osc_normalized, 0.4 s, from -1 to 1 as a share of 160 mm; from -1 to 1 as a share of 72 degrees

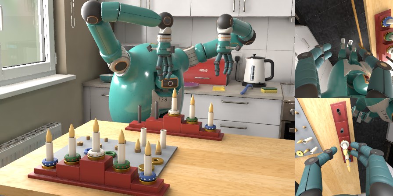R 302 -172 249, -1 0 -100, -43 90 0, 33, tips 0 -25 146, 12 24 146, -12 25 147. L 350 155 250, 0 0 -100, 19 -98 0, 71, tips 0 48 146, 12 -40 147, -12 -40 147. Base. Camera 1485 -1167 467, -78 60 -20, 61 79 1

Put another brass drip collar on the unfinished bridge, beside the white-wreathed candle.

[-0.012, -0.005, 0.002, -0.005, 0.003, -0.007, 0.46, 0.000, 0.000, 0.000, 0.000, 0.000, 0.000, 0.000, 0.000, 0.000, 0.000, 0.000, 0.000, 0.000, 0.000, 0.000, 0.10, 0.000, -0.053, -0.006, 0.000, 0.068, -0.006, 0.000, 0.068, -0.006, 0.000, 0.000, 0.000]
